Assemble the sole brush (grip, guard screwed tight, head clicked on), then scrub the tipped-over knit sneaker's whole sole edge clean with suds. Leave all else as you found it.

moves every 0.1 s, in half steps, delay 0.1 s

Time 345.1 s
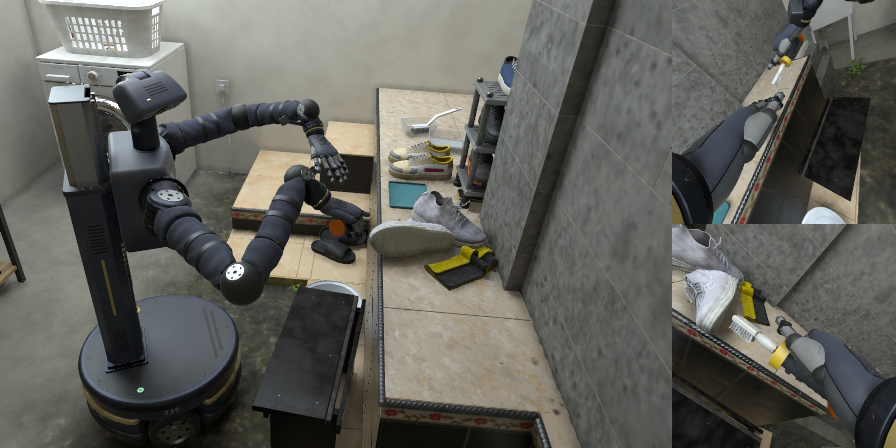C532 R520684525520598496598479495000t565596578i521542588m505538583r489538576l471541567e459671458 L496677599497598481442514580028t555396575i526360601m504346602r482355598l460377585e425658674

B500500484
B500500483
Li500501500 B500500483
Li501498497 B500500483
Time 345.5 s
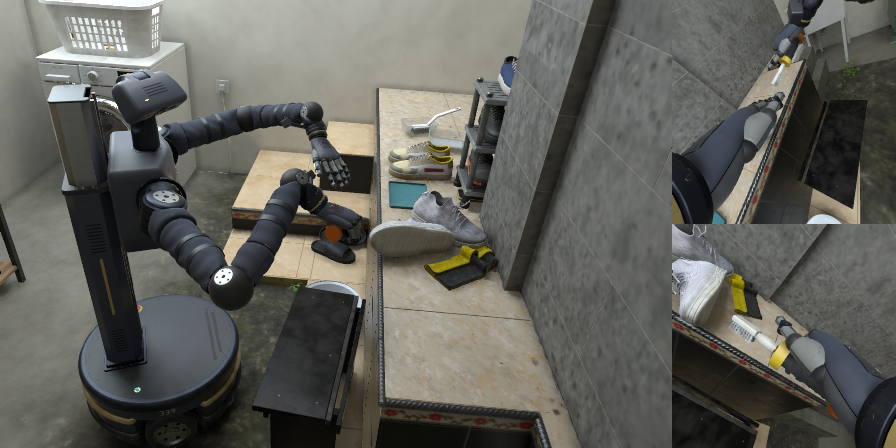C532 R518684518520598495597479490000t565596578i521542588m505538583r489538576l471541567e454671453 L498677592496598481446514583029t555396575i526359600m504346602r482355598l460377585e430658671

Li501497496 B500500483
B500500483
B500500484
B500500484
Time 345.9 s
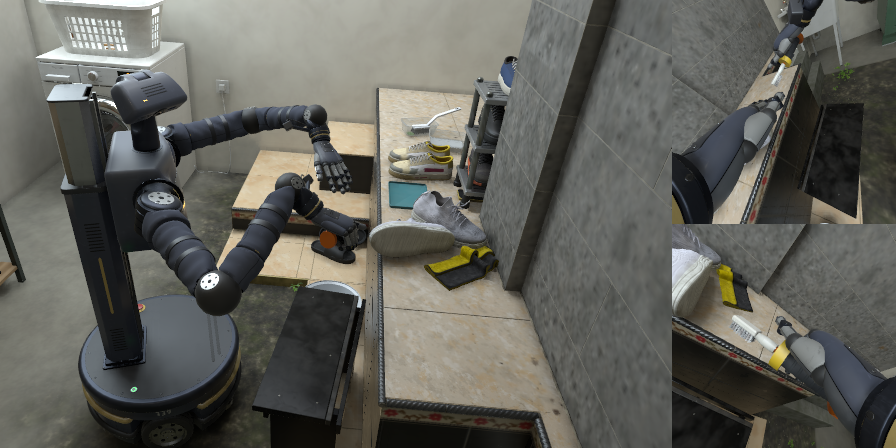C532 R516684510520598494597479485000t565596578i521542588m505538583r489538576l471541567e448671449 L499677586495598481450514586028t555396575i527360601m504346602r482355598l460377585e435658667

Li500497496 B500500485
B500500487
B500500489
B500500490
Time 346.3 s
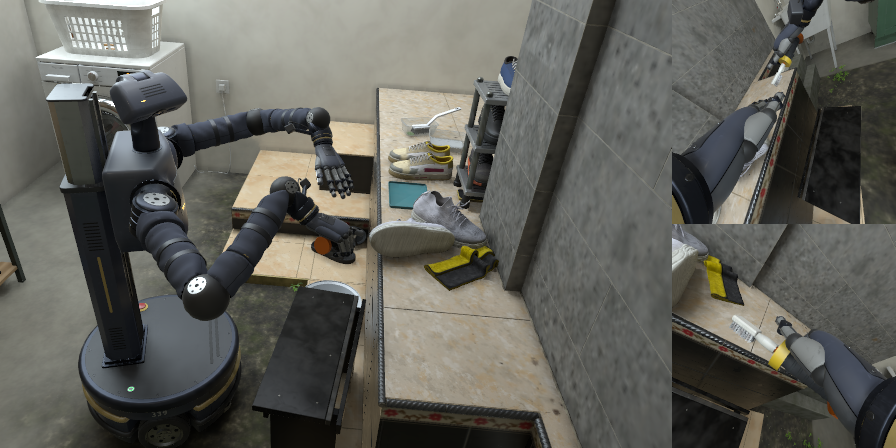C532 R513684503520598493596479481000t565596578i521542588m505538583r489538576l471541567e443671445 L500677579494598482454514588028t555396575i526360601m504346602r482355598l460377585e440658664

B500500491
B500500493
B500500495
hold
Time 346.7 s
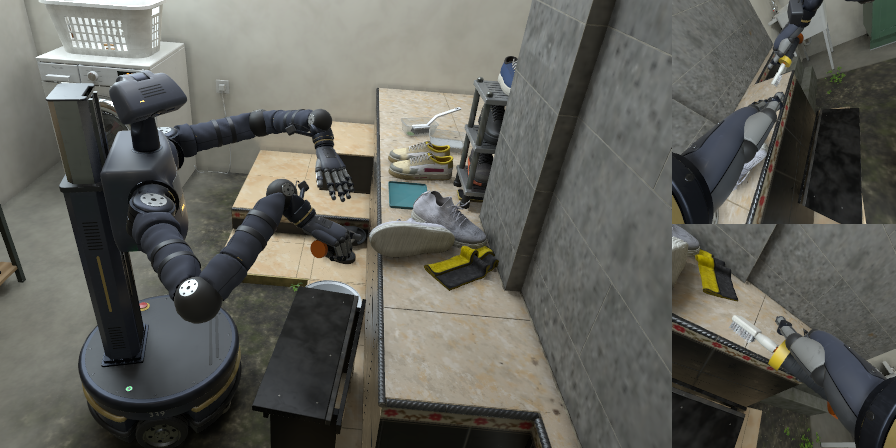C532 R511684499519598492595479478000t565596578i521542588m505538583r489538576l471541567e440671443 L500677576494598482456514589028t555396575i526360601m504346602r482355598l460377585e443658662

B500500499
B500500499
B500500497
B500500495
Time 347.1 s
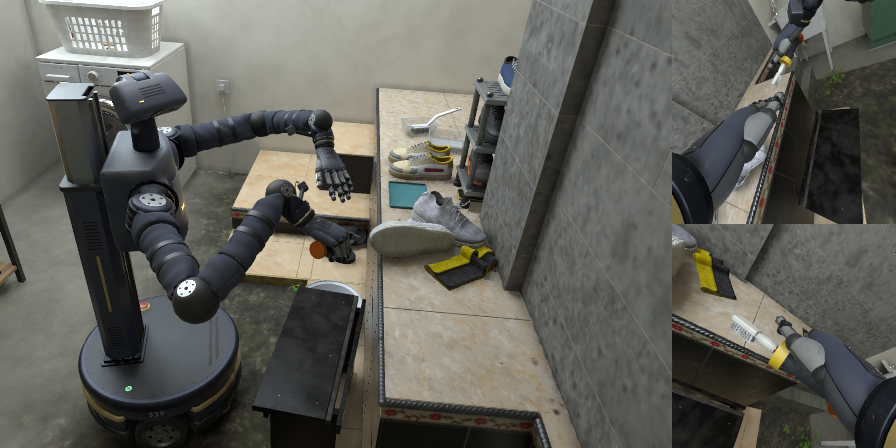C532 R511684498519598492595479478000t565596578i521542588m505538583r489538576l471541567e439671443 L500677575493598482457514589028t555396575i526359601m504346602r482355598l460377585e443658662

B500500493
B500500491
B500500489
B500500487
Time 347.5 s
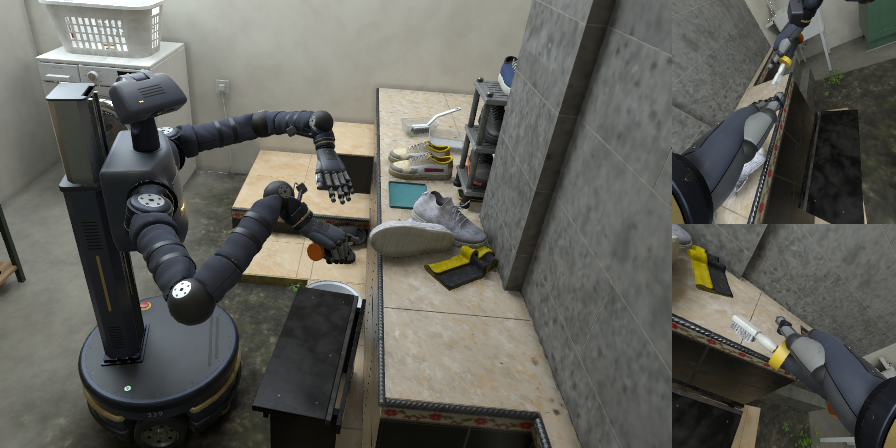C532 R510684495519598492595479476000t565596578i521542588m505538583r489538576l471541567e437671442 L500677572493598482459514590028t555396575i526359601m504346602r482355598l460377585e445658660

B500500486
B500500486
Li500501500 B500500485
Li500497496 B500500484
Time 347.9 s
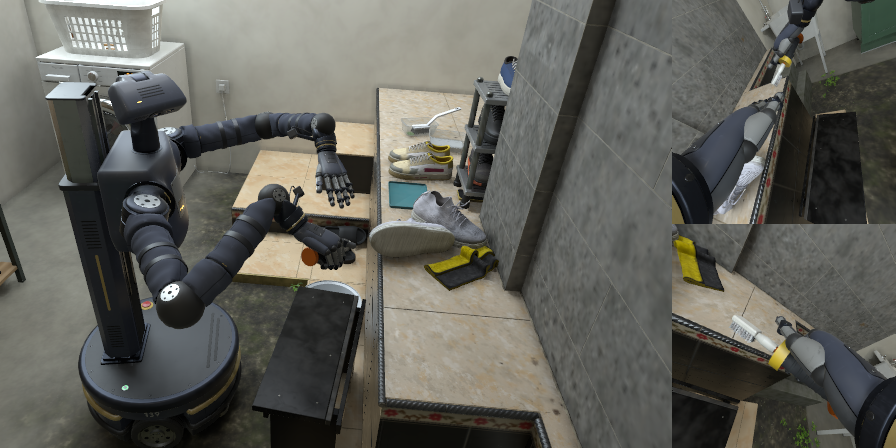C532 R507684490519598491594479472000t565596578i521542588m505538583r489538576l471541567e432671439 L501677567492598482462514592028t555396575i526359601m504346602r482355598l460377585e449658657

B500500483
B500500483
B500500482
B500500483
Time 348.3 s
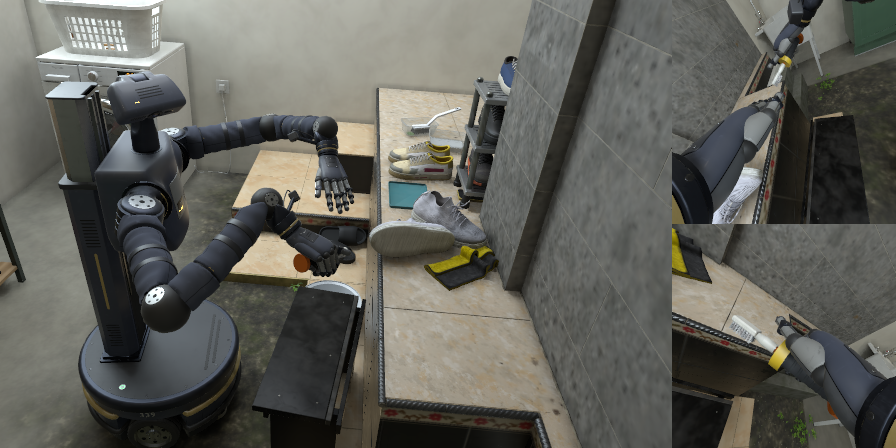C532 R503684483518598490592479467000t565596578i521542588m505538583r489538576l471541567e425671435 L501677560491598483467514593028t555396575i526359601m504346602r482355598l460377585e454658652

B500500483
Li500501500 B500500484
Li501497496 B500500485
B499500486
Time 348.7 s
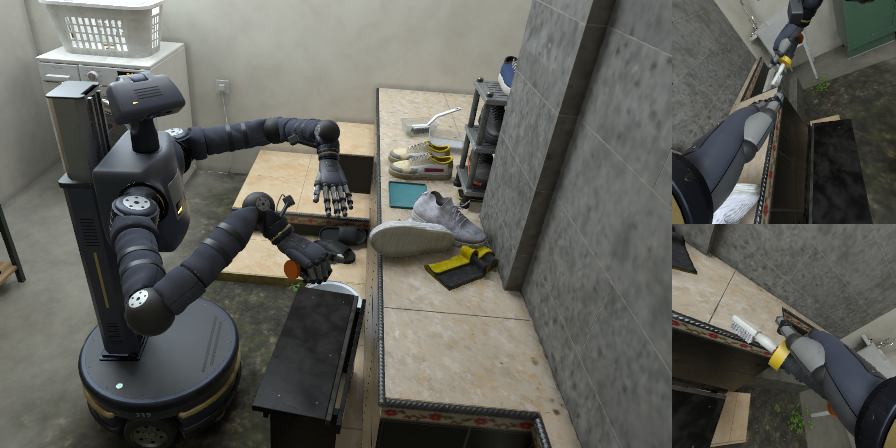C532 R499684476518598489590479463000t565596578i521542588m505538583r489538576l471541567e418671433 L500677553491598483472514595028t555396575i526360601m504346602r482355598l460377585e458658648

B499500487
B500500488
B501500490
Li500501500 B500500492
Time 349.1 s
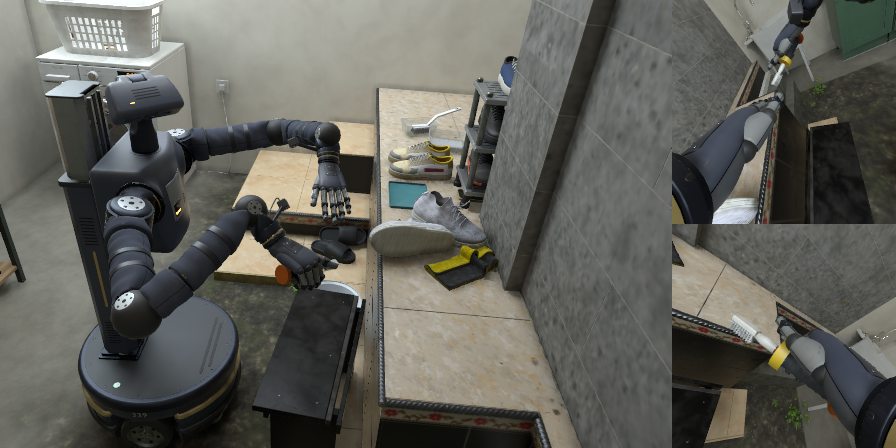C532 R495684470517598488589479459000t565596578i521542588m505538583r489538576l471541567e413671431 L499677548490598483476514596028t555396575i527359600m504346602r482355598l460377585e461658644

Li500497496 B500500494
B500500495
hold
hold
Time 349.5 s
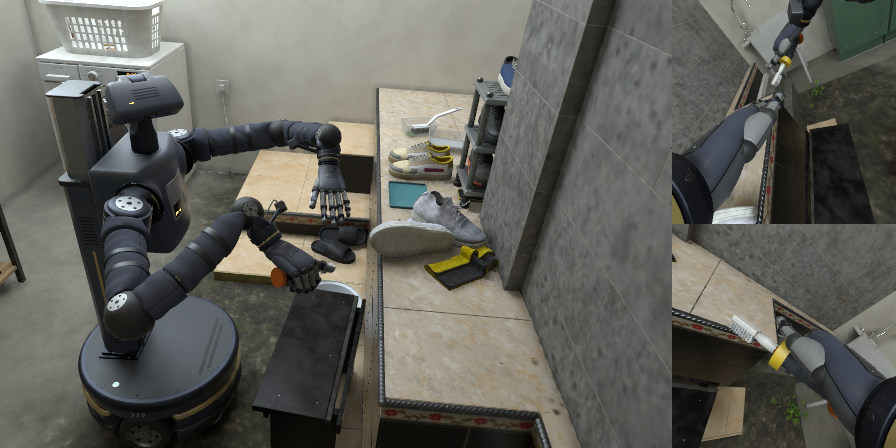C532 R493684468517598488588479457000t565596578i521542588m505538583r489538576l471541567e410671430 L499677545490598484478514597028t555396575i526360601m504346602r482355598l460377585e463658642

Li500501500 B500500499
Li500497497 B500500497
B500500494
B500500492
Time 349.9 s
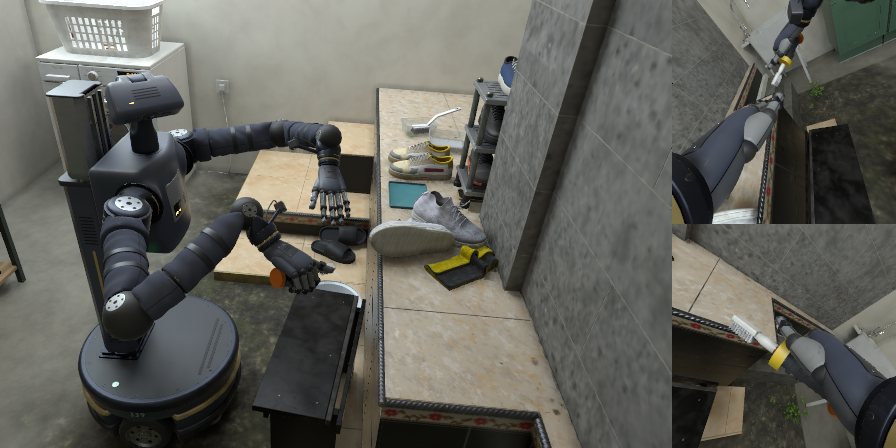C532 R492684467517598488588479457000t565596578i521542588m505538583r489538576l471541567e410671429 L499677544489598484478514597028t555396575i526361602m504346602r482355598l460377585e463658641

Li500500499 B500500491
Li500500499 B500500489
Li500500499 B500500487
Li501497496 B500500486
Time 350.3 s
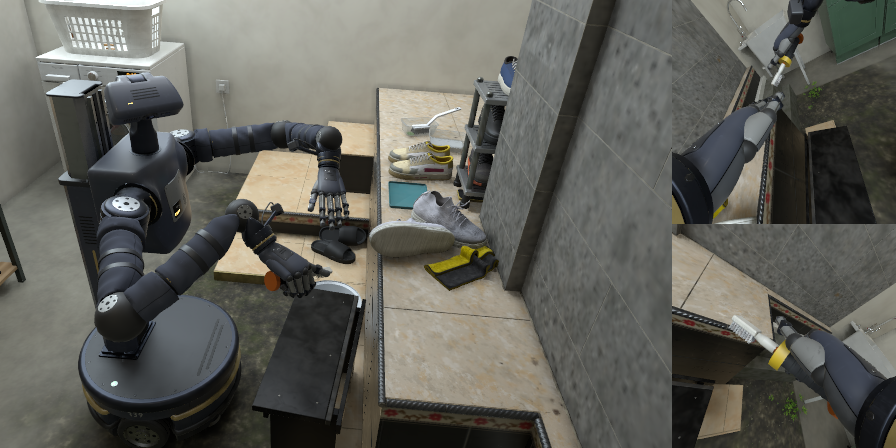C532 R490684464517598487587479454000t565596578i521542588m505538583r489538576l471541567e406671428 L499677541489598484481514597028t555396575i526360601m504346602r482355598l460377585e465658639

B500500486
B500500485
B500500483
Li500497496 B500500482
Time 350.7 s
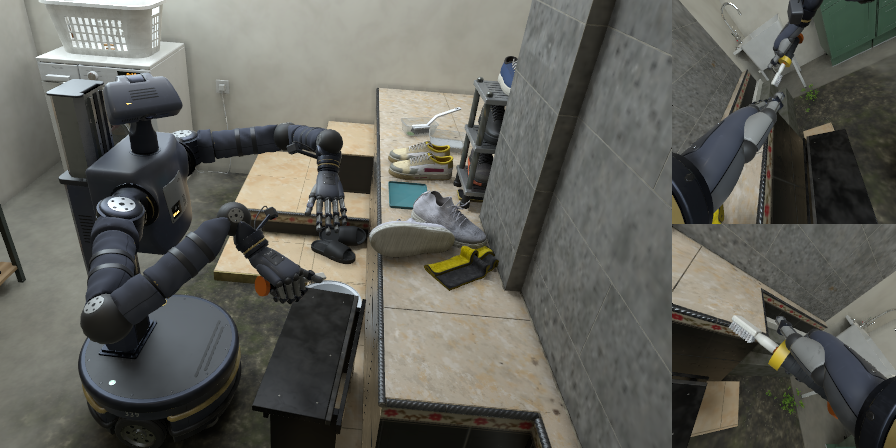C532 R485684458516598487585479451000t565596578i521542588m505538583r489538576l471541567e400671427 L498677535488598484485514598028t555396575i527360601m504346602r482355598l460377585e469658634

B500500483
B500500483
B500500483
B500500483
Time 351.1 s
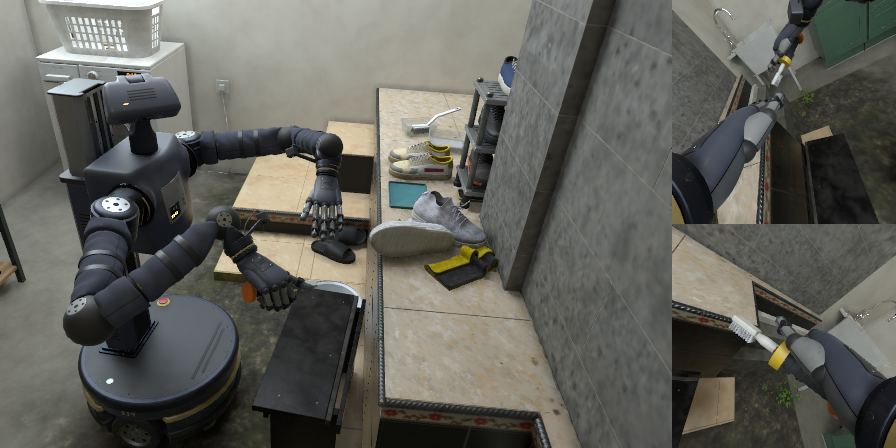C532 R479684452515598486582479446000t565596578i521542588m505538583r489538576l471541567e393671425 L496677528488598485490514599028t555396575i526360601m504346602r482355598l460377585e472658629

B500500484
B500500485
B500500487
B500500488
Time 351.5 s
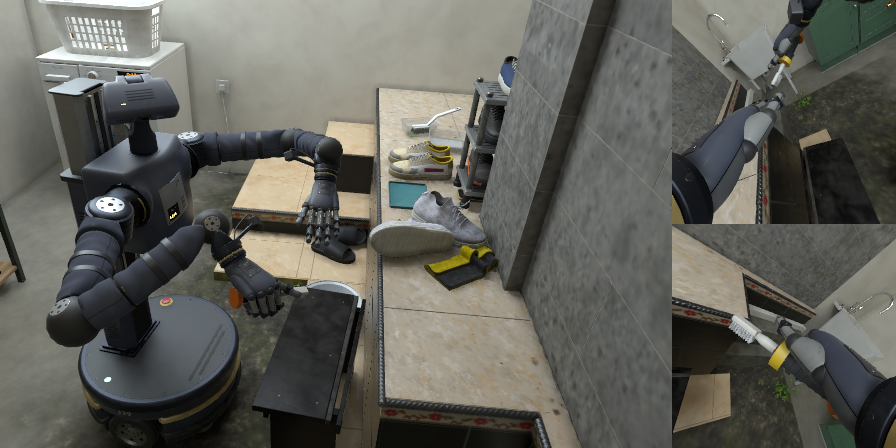C532 R474684446515598485579479442000t565596578i521542588m505538583r489538576l471541567e386671424 L494677521487598486495514599028t555396575i526360601m504346602r482355598l460377585e475658623

B500500489
B500500491
B500500493
B500500494
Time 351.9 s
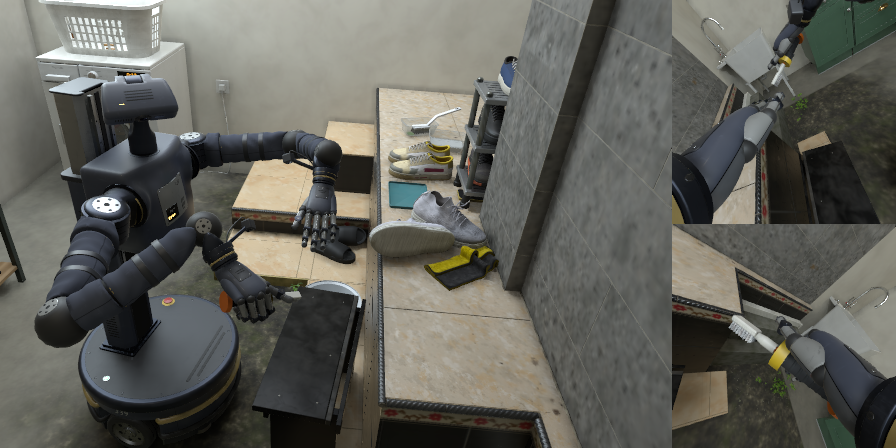C532 R470684443514598485577479440000t565596578i521542588m505538583r489538576l471541567e381671423 L492677517486598486499514599028t555396575i526359601m504346602r482355598l460377585e477658619

B500500496
hold
B500500499
B500500498
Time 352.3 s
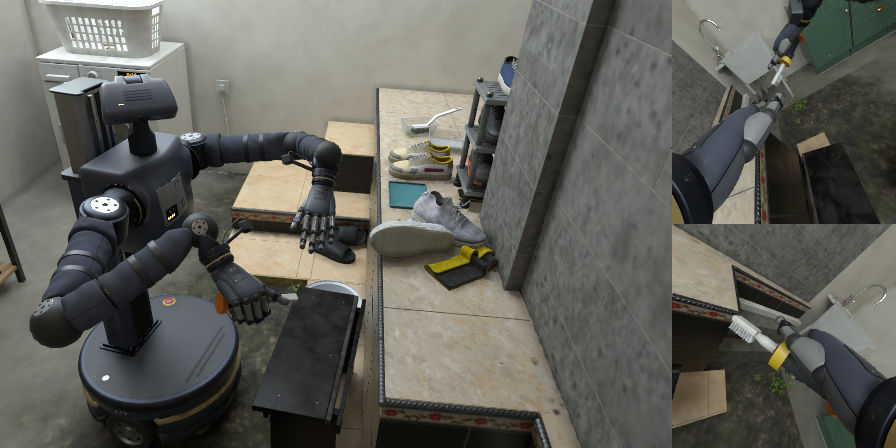C532 R468684442514598485576479439000t565596578i521542588m505538583r489538576l471541567e379671423 L492677515486598486500514599028t555396575i526359601m504346602r482355598l460377585e478658618

Li500501500 B500500496
Li500497496 B500500493
B500500491
B500500490
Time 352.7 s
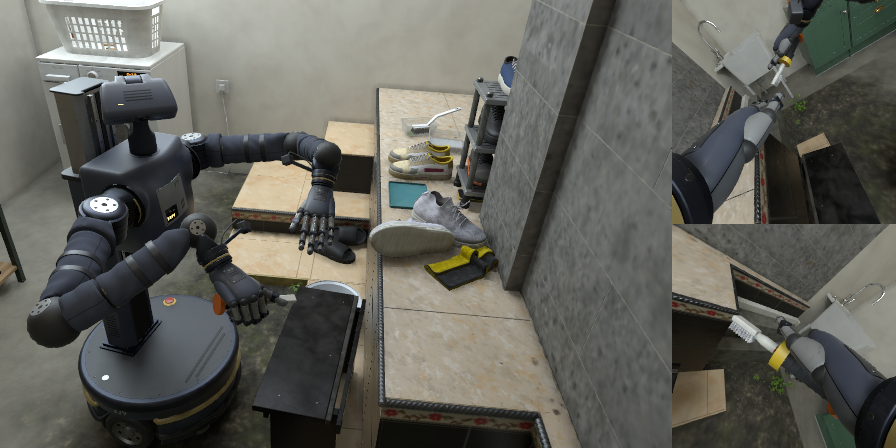C532 R467684440514598484576479438000t565596578i521542588m505538583r489538576l471541567e378671423 L491677514486598487501514599027t555396575i526361603m504346602r482355598l460377585e479658617

B500500489
B500500487
B500500485
Li500501500 B500500484
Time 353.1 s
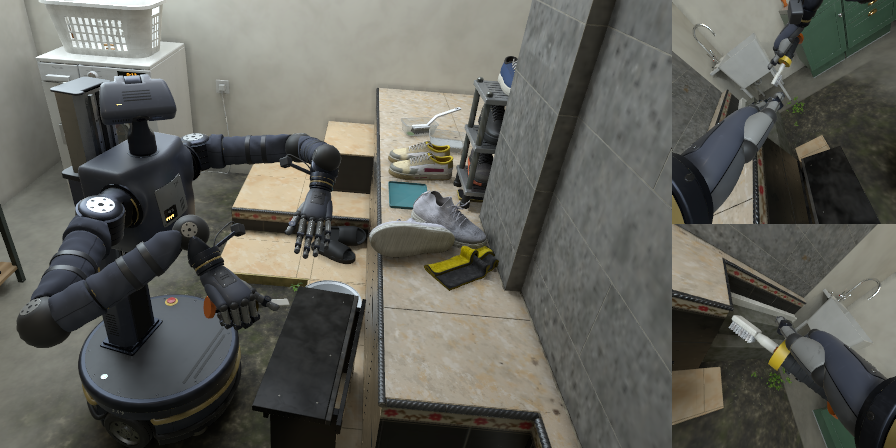C532 R463684437513598484573479435000t565596578i521542588m505538583r489538576l471541567e373671422 L489677510486598487504514599028t555396575i526359601m504346602r482355598l460377585e480658613

Li501497496 B500500484
B500500484
B500500483
B500500482
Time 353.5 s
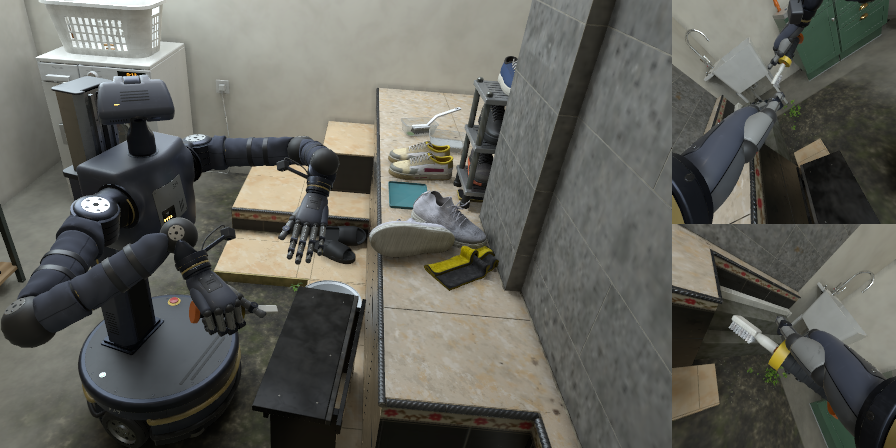C532 R456684432512598483570479432000t565596578i521542588m505538583r489538576l471541567e366671422 L487677504485598488509514599028t555396575i526360601m504346602r482355598l460377585e483658607

Li500497496 B500500483
Li500501500 B500500484
Li500497496 B500500484
B500500484
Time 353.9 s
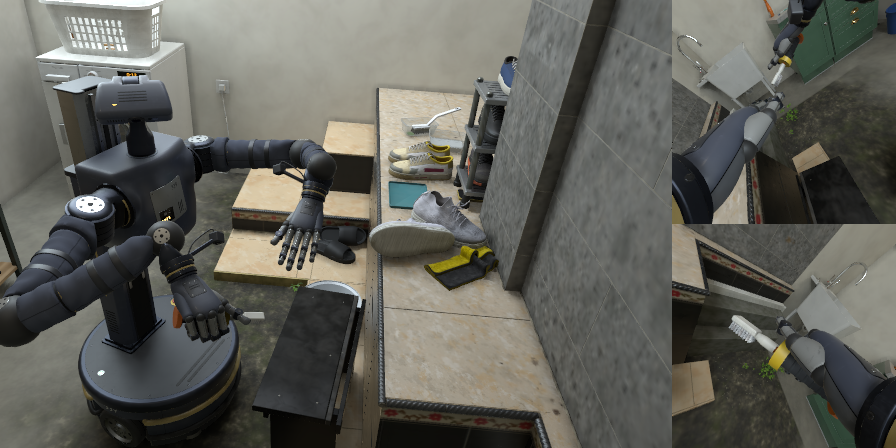C532 R449684428512598483567479428000t565596578i521542588m505538583r489538576l471541567e359671422 L483677498484598489514514598028t555396575i526360601m504346602r482355598l460377585e485658601

B500500485
B500500487
Li500501500 B500500489
Li500497496 B500500490
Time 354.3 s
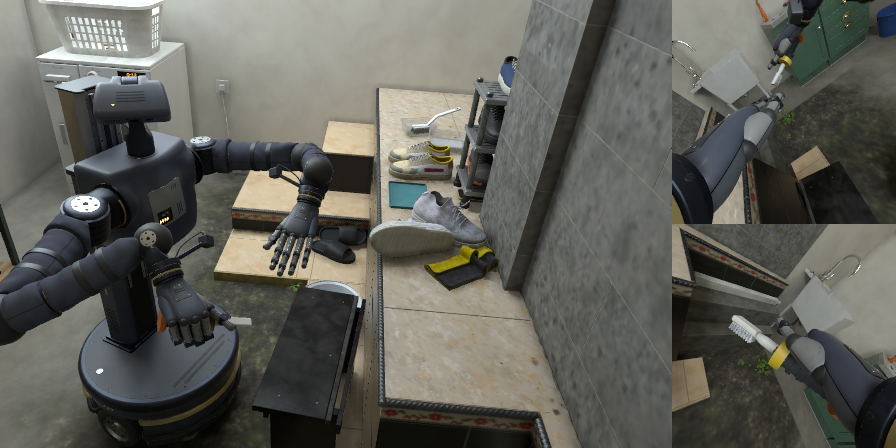C532 R443684424511598482563479425000t565596578i521542588m505538583r489538576l471541567e352671423 L480677492484598489519514597028t555396575i526359600m504346602r482355598l460377585e486658596

B500500492
B500500494
B500500496
Li500501500 B500500497
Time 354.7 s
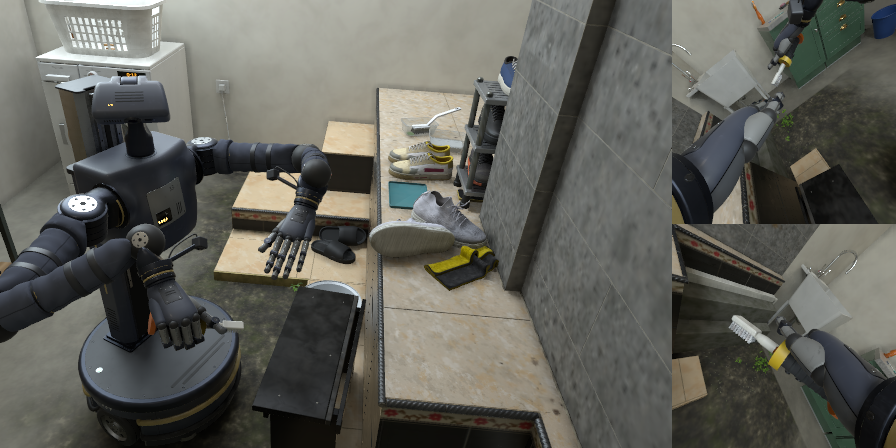C532 R440684422510598482561479424000t565596578i521542588m505538583r489538576l471541567e349671423 L478677489484598490521514597028t555396575i526359600m504346602r482355598l460377585e487658593

Li501498497
Li501497496 B500500498
B500500497
B500500495
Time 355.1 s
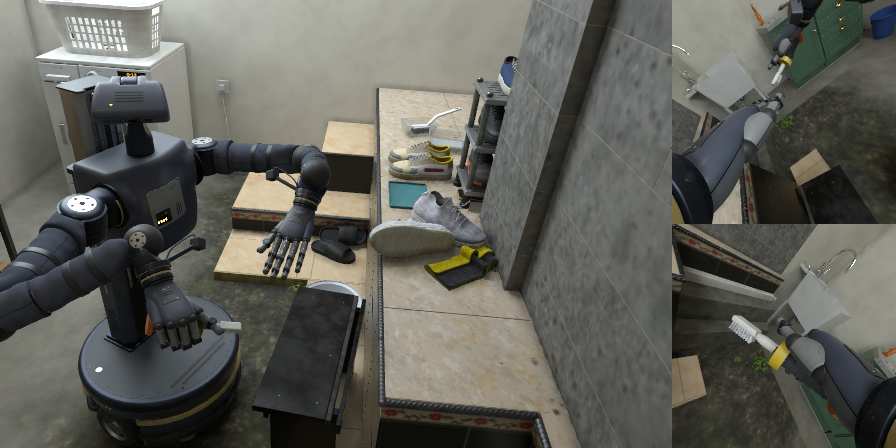C532 R439684422510598482561479423000t565596578i521542588m505538583r489538576l471541567e348671423 L478677489484598490522514597028t555396575i526360602m504346602r482355598l460377585e487658592

B500500492
B500500490
B500500489
B500500488
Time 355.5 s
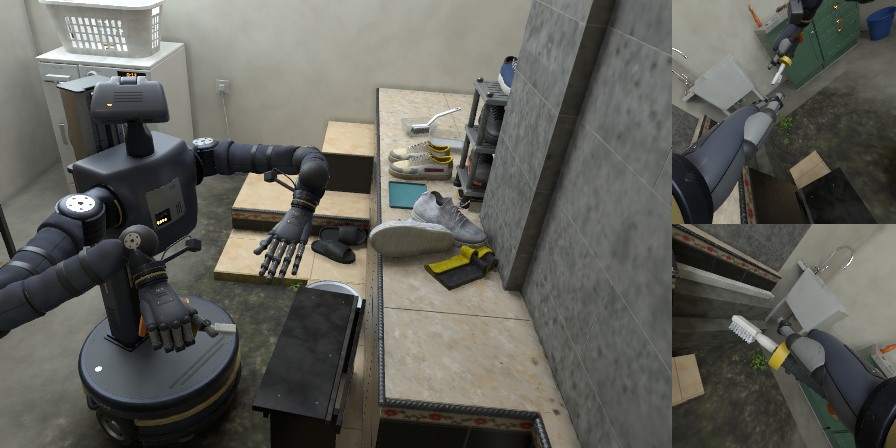C532 R436684420510598482559479422000t565596578i521542588m505538583r489538576l471541567e345671424 L476677486483598490524514596028t555396575i527360601m504346602r482355598l460377585e488658589

B500500486
B500500485
B500500484
B500500484
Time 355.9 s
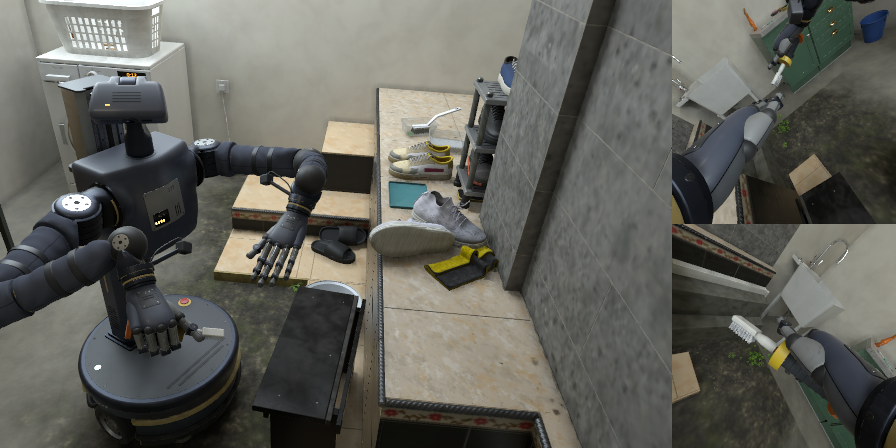C532 R430684418509598481556479420000t565596578i521542588m505538583r489538576l471541567e339671425 L473677482483598491528514595028t555396575i527360601m504346602r482355598l460377585e489658584

B500500483
B500500483
B500500483
B500500483
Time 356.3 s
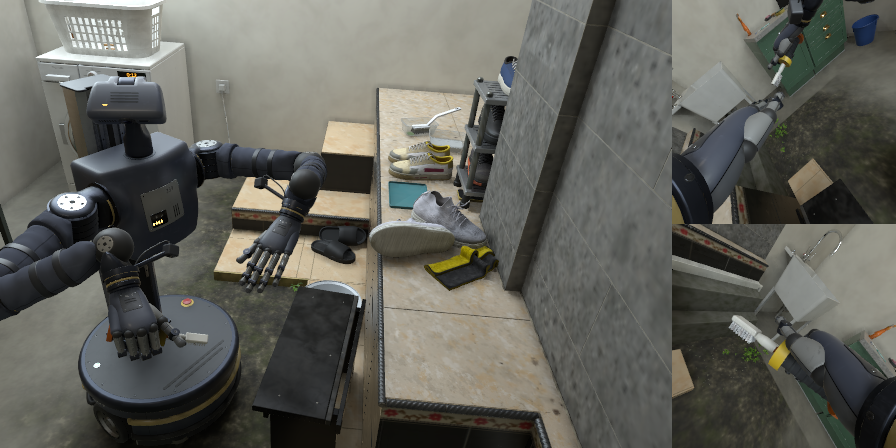C532 R422684414508598481552479417000t565596578i521542588m505538583r489538576l471541567e332671426 L469677476482598492533514594028t555396575i527360601m504346602r482355598l460377585e490658578

B500500483
B500500484
B500500485
B500500486
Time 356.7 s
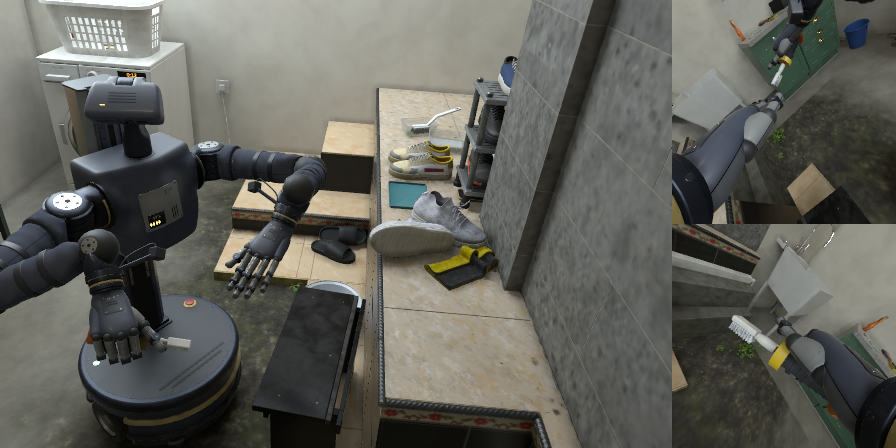C532 R414684412507598480547479414000t565596578i521542588m505538583r489538576l471541567e325671428 L464677471482598493537514592028t555396575i527360601m504346602r482355598l460377585e490658571

B500500488
B500500489
B500500491
B500500492
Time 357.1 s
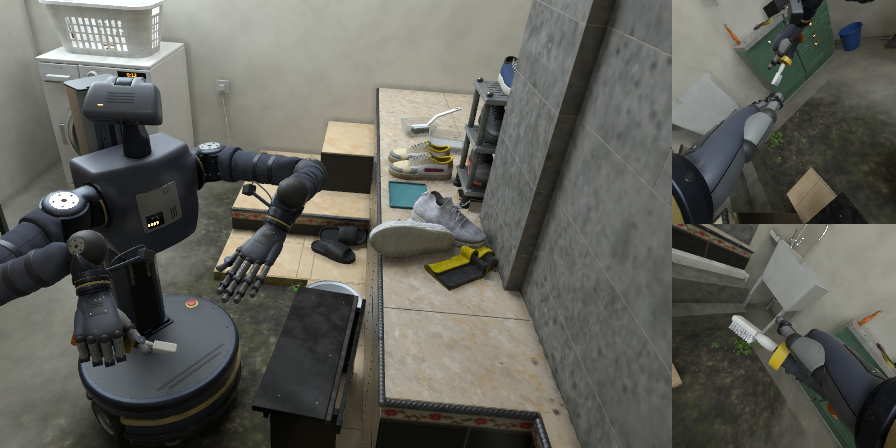C532 R408684410506598480544479413000t565596578i521542588m505538583r489538576l471541567e320671430 L460677467482598493541514590028t555396575i527359601m504346602r482355598l460377585e490658567

B500500494
Li500501500 B500500496
Li500497496
B500500499
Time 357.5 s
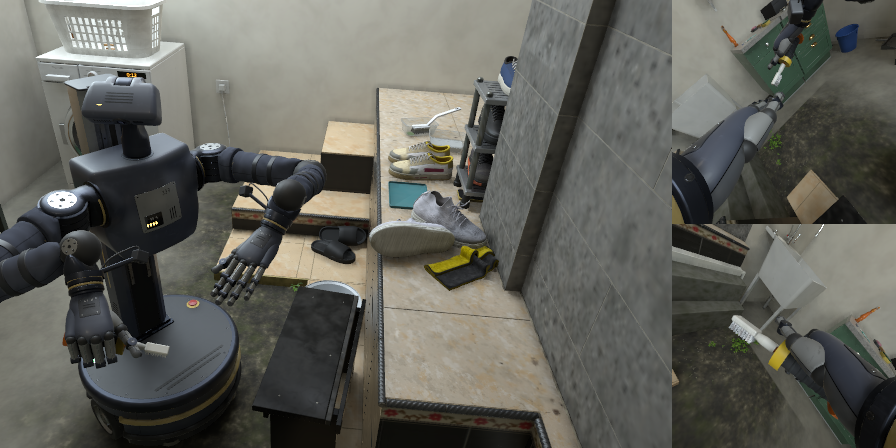C532 R406684409506598480542479412000t565596578i521542588m505538583r489538576l471541567e317671431 L459677466482598494543514589028t555396575i527360601m504346602r482355598l460377585e490658564

B500500498
hold
hold
hold
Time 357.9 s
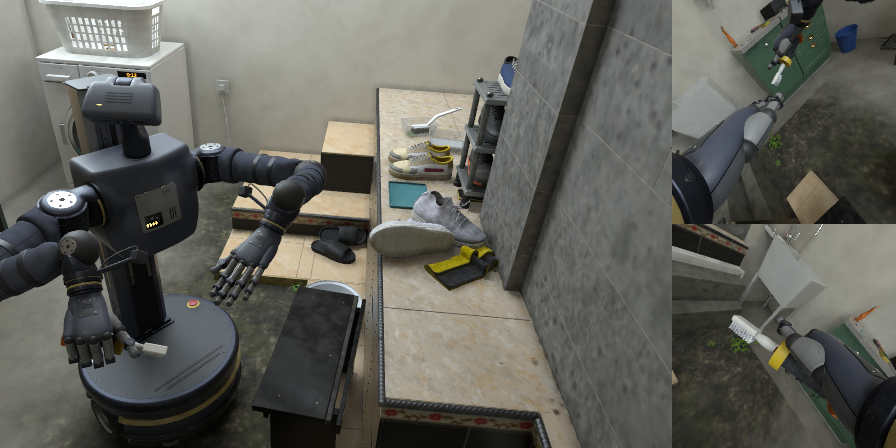C532 R405684409506598480542479412000t565596578i521542588m505538583r489538576l471541567e317671431 L458677465482598494543514589028t555396575i526359601m504346602r482355598l460377585e490658564

Li500501500
Li500497496 E509498
E532494
E565488
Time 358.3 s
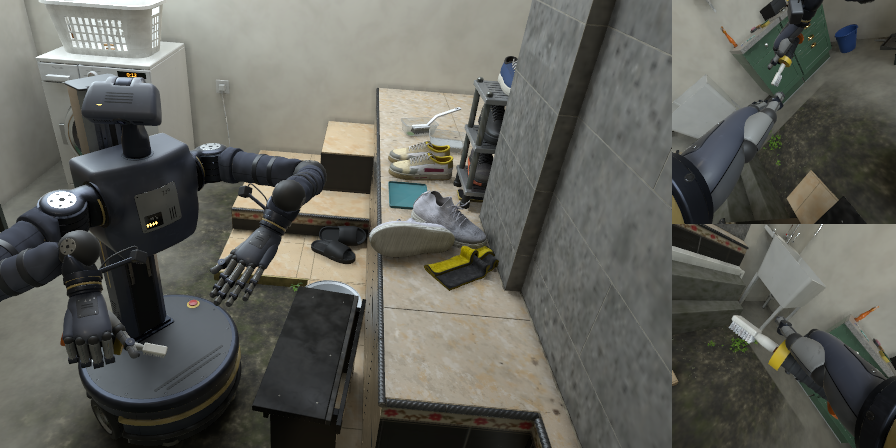C532 R405684409506598480542479412000t565596578i521542588m505538583r489538576l471541567e317671431 L458677465482598494543514589027t555396575i526361603m504346602r482355598l460377585e490658564

E598483
Li500501500 E623479
Li501497496 E637477
E637476
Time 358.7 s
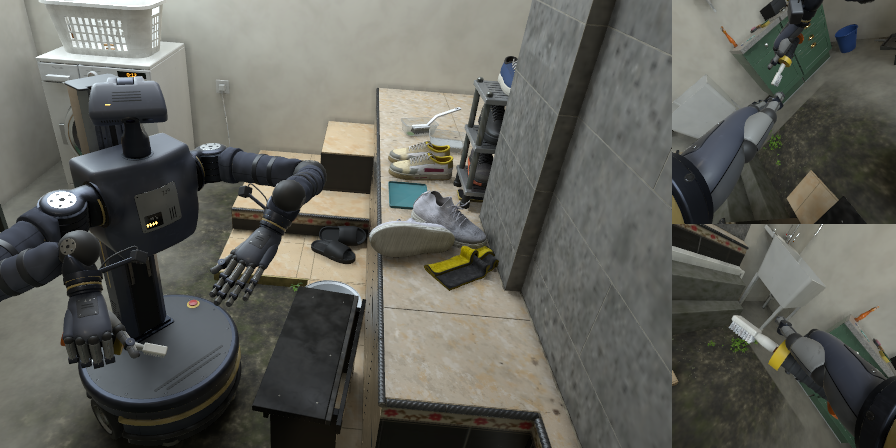C532 R405684409506598480542479412000t565596578i521542588m505538583r489538576l471541567e317671431 L458677465482598494543514589028t555396575i526360601m504346602r482355598l460377585e490658564

E622479
E594484
E558490
Li500501500
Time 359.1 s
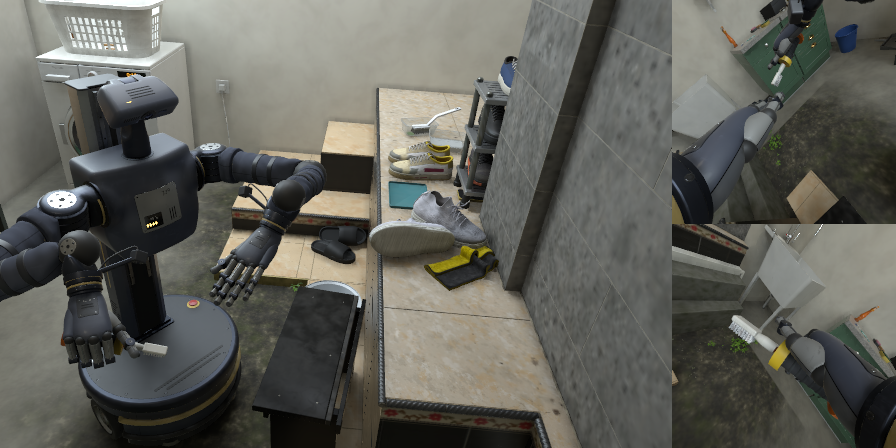C532 R405684409506598480542479412000t565596578i521542588m505538583r489538576l471541567e317671431 L458677465482598494543514589028t555396575i527359600m504346602r482355598l460377585e490658564

Li500497496
Li500497496
hold
hold
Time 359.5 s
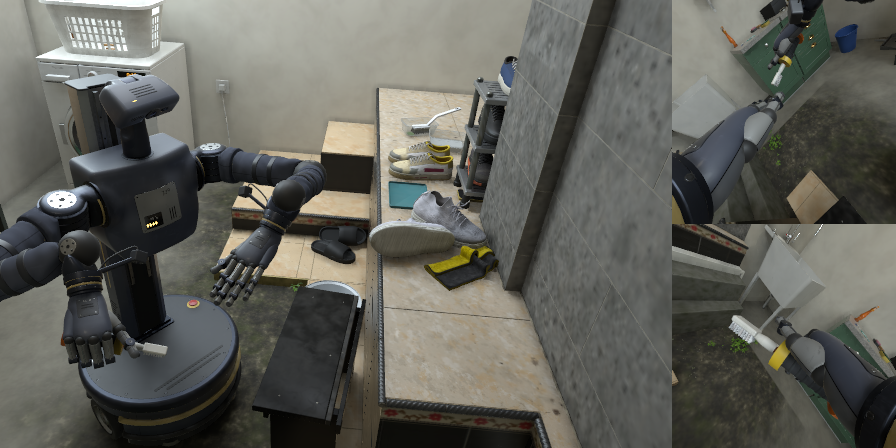C532 R405684409506598480542479412000t565596578i521542588m505538583r489538576l471541567e317671431 L458677465482598494543514589028t555396575i526360601m504346602r482355598l460377585e490658564

hold
Li500497496
Lt509506503i500501501m500502502
Lt523530519i498511511m500509509r501504504l500501501
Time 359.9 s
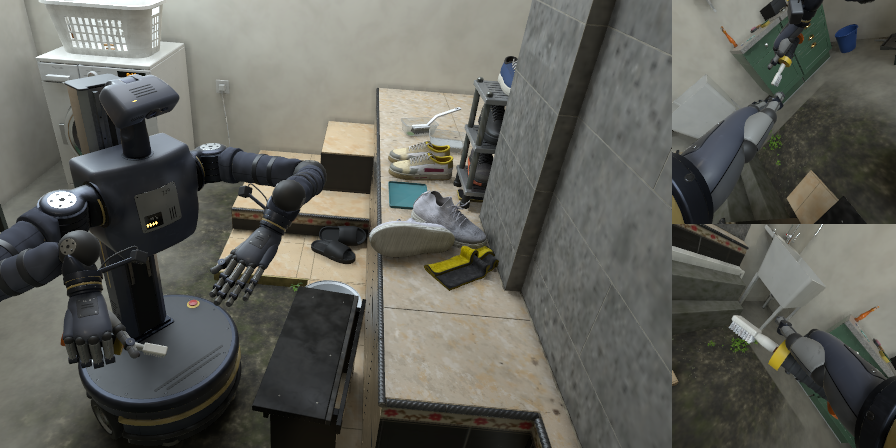C532 R405684409506598480542479412000t565596578i521542588m505538583r489538576l471541567e317671431 L458677465482598494543514589028t555396575i526360601m504346602r482355598l460377585e490658564

Lt516559536i496520516m500524517r503517514l503502504
Lt484584545i496528518m500537519r504522517l506509510
Lt446586532i497522512m500536513r504526517l510516515
Lt448555515r502521510l508512511
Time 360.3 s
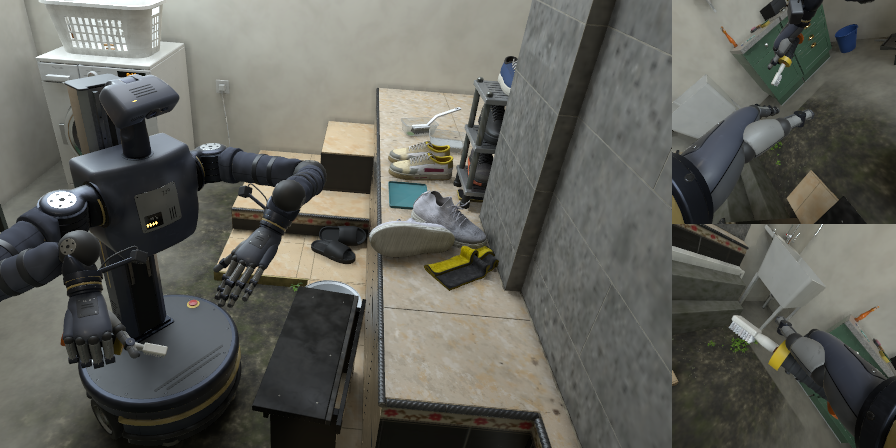C532 R405684409506598480542479412000t565596578i521542588m505538583r489538576l471541567e317671431 L458677465482598494543514589060t572451610i523381618m504371620r485370610l463380589e490658564

Lt467532500r501516506
Ll502505503
Lt492507497
Lt494502499e499520494
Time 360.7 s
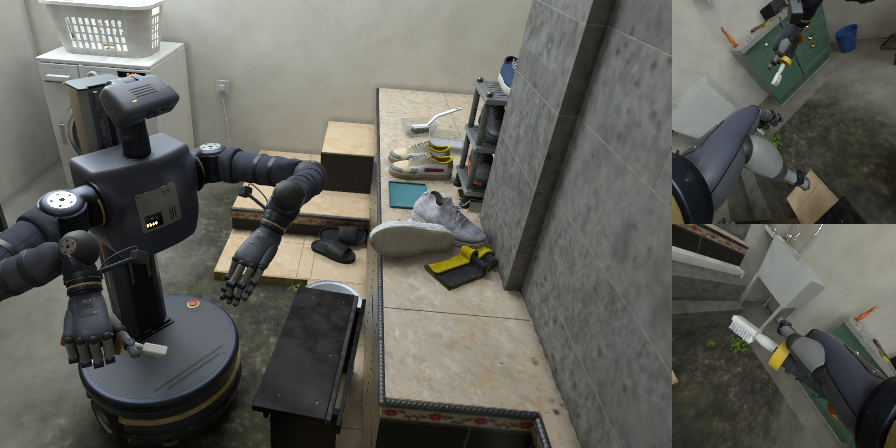C532 R405684409506598480542479412000t565596578i521542588m505538583r489538576l471541567e317671431 L458677465482598494543514589096t521510624i521394624m504393625r487393621l471396602e490658564

Le496544481
Le493554476
Re500498500 Le489554477
Le486554476
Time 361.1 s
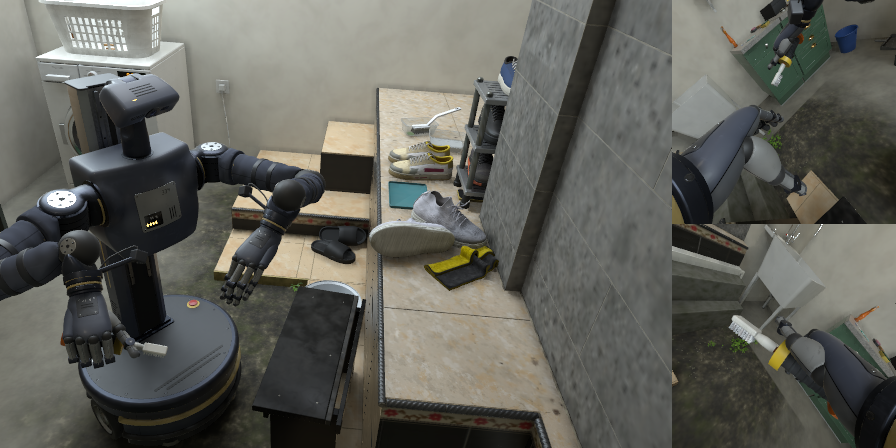C532 R405683409506598480542479412000t565596578i521542588m505538583r489538576l471541567e317671431 L458677465482598494543514589096t515512623i521394624m504393625r487393621l472399604e490666561

Le481552472
L500500500e477550469
Le474546467
L497506502501498497500e480536477
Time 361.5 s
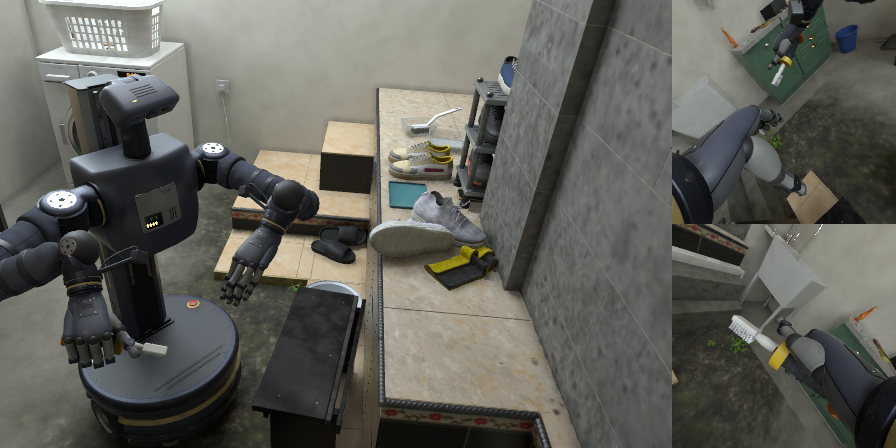C532 R405684409506598480542479412000t565596578i521542588m505538583r489538576l471541567e317671431 L458677465481598494543514589096t515512623i521394624m504393625r487393621l473399604e486677555

L491514505503496494500e492520493
L484524509503492489500
L478536513504486484500
L479536512500476479500
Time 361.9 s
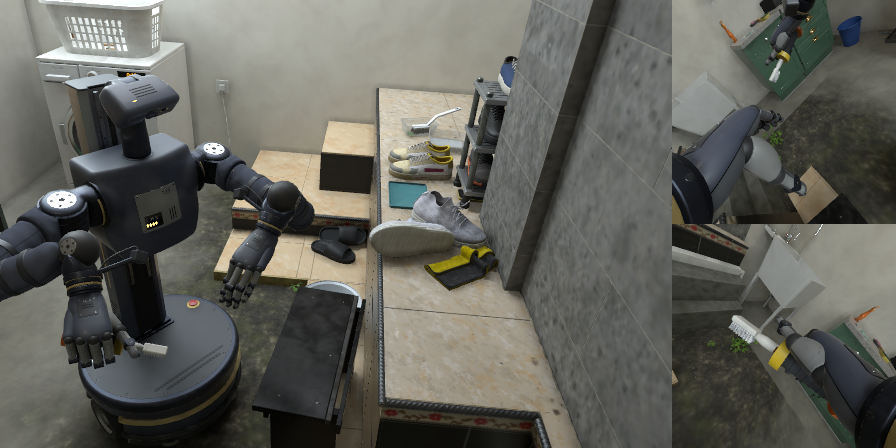C532 R405684409506598480542479412000t565596578i521542588m505538583r489538576l471541567e317671431 L457680466486599495541511591096t515512623i521394624m504393625r487393621l473399604e484683553

L484528509491466480500
L493508504479458484500
L505488501471450489500
L521470500461442497500
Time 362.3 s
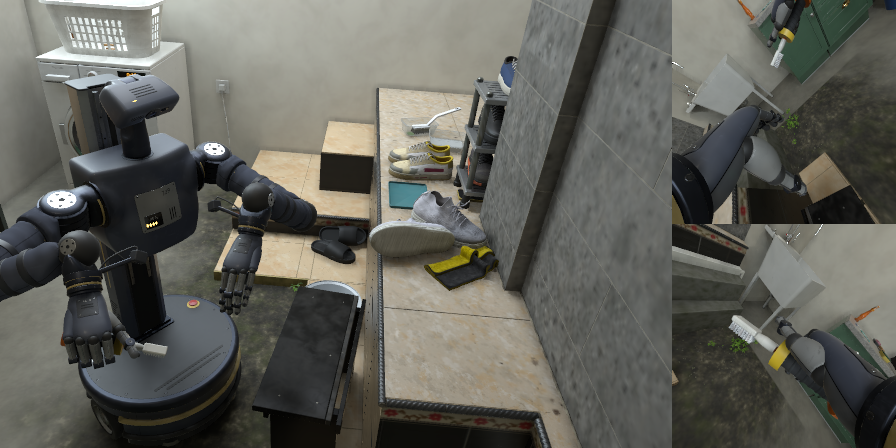C532 R405684409506598480542479412000t565596578i521542588m505538583r489538576l471541567e317671431 L454686468502599487518513597096t515512623i521394624m504393625r487393621l472399604e485687558

L534454503455436506500
L549446509451434515500
L562442515447434520500
L573446522447436524500
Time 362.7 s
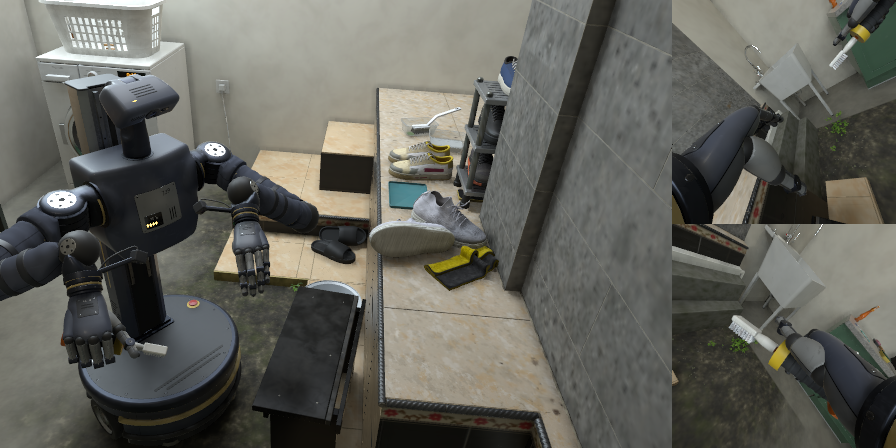C532 R405684409506598480542479412000t565596578i521542588m505538583r489538576l471541567e317671431 L461677467512590459473543586096t515512623i521394624m504393625r487393621l472399604e486691563

L583452531449436527500
L593464541450434529500
L598474549448434530500
L601486559450432529500
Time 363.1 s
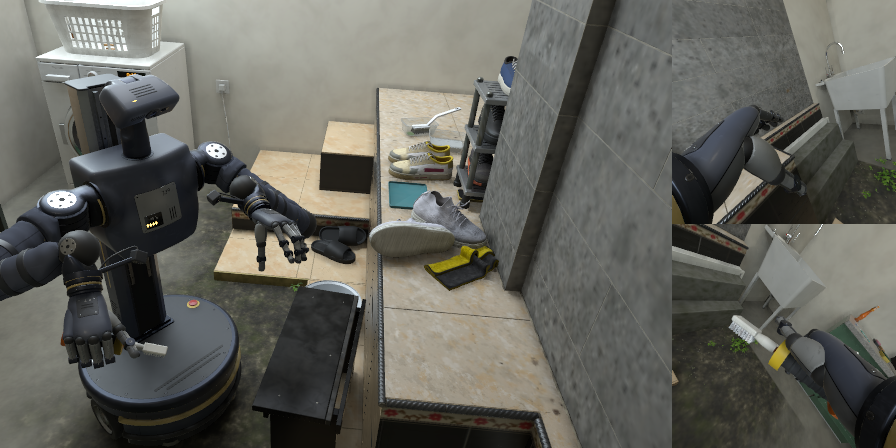C532 R405684409506598480542479412000t565596578i521542588m505538583r489538576l471541567e317671431 L479665473522572434430559541096t515512623i521394624m504393625r487393621l472398604e484700566

L602498568453432530500e484538512
L601512578453432527500e483536515
L599524586455430526500e483536515
L591538593458428522500e480536514
